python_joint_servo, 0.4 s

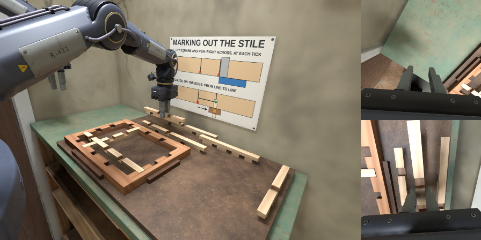R joints -19 73 -13 36 -7 76 -77, 660 -48 84, 0 1 -100, 100 5 0, 17. L joints 27 12 22 111 -29 60 -140, 391 300 175, 0 0 -100, 51 -86 0, 32. Torso joints 465. Base. Camera 148 -560 341, 72 60 -36, 65 -76 5
right.servo_j([-0.330, 1.280, -0.228, 0.633, -0.119, 1.320, -1.337])
right.gripper.move(0.017)
left.servo_j([0.464, 0.206, 0.383, 1.932, -0.501, 1.040, -2.435])
left.gripper.move(0.032)
torso.move(0.465)
base.move(0.000, 0.000, 0.000)

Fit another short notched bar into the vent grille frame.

right.servo_j([-0.350, 1.101, -0.217, 0.960, -0.156, 1.180, -1.602])
right.gripper.move(0.000)
